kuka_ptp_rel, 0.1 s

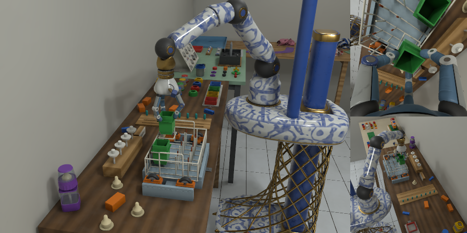R joints -51 36 -5 79 4 65 43, 418 400 188, 0 1 -100, 100 5 0, 52, tips 0 -31 146, 31 18 146, -31 18 146. Torso joints 584. Base. Camera 109 1486 686, 23 -88 -41, -97 -24 -1

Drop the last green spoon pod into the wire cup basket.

PTP_REL {A1 -0.42, A2 0.23, A3 -0.17, A4 0.71, A5 -0.39, A6 -1.17, A7 0.44}
GRIP(37.6)
